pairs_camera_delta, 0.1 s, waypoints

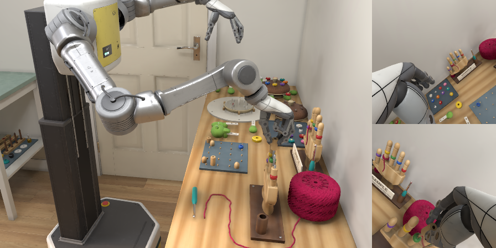R 259 43 1040, 3 91 42, 100 -4 1, 10, tips 16 37 134, 26 63 135, 6 64 135, -11 47 60. L 141 -328 1368, 0 90 43, -98 -10 20, 104, tips 9 10 133, 25 -112 135, 6 -113 135, -11 -113 131. Base. Camera 731, 0 -90 -43

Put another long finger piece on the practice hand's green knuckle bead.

R: position x=+1 y=+13 z=+7 rotation rx=+0.8 ry=-0.3 rz=-0.2 grip=-10 thumb thumb_x=-3 thumb_y=+13 thumb_z=-4 index index_x=-1 index_y=-7 index_z=-2 middle middle_x=+1 middle_y=-5 middle_z=-3 ring ring_x=+0 ring_y=+0 ring_z=+0 | L: position x=+1 y=+0 z=+0 | base forward=+0 left=+0 turn_left=+0.0
